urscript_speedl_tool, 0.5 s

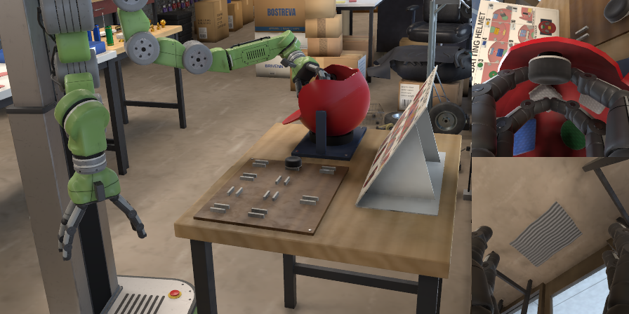R -291 534 970, 0 100 0, 88 0 47, 126, tips 18 -74 147, 18 74 147, -18 74 147, -18 -74 147. L 229 458 1663, 33 46 -82, -56 80 23, 38, tips 19 26 146, 18 -28 147, -18 -5 140, -18 5 140. Base. Camera 629, -2 36 93, 100 6 0

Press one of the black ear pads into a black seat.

speedl(in_tool([0.002, 0.002, -0.002, 0.00, 0.00, 0.00]), a=5) # right
rq_move(0) # right
set_thumb([0.000, 0.000, 0.000]) # right
set_index([0.000, 0.000, 0.000]) # right
set_middle([0.000, 0.000, 0.000]) # right
set_ring([0.000, 0.000, 0.000]) # right
speedl(in_tool([0.015, 0.001, 0.014, -0.01, 0.01, 0.00]), a=5) # left
rq_move(208) # left
set_thumb([0.000, 0.000, 0.000]) # left
set_index([0.000, 0.000, 0.000]) # left
set_middle([0.000, 0.000, 0.000]) # left
set_ring([0.000, 0.000, 0.000]) # left
set_base([0.000, 0.000, 0.002])
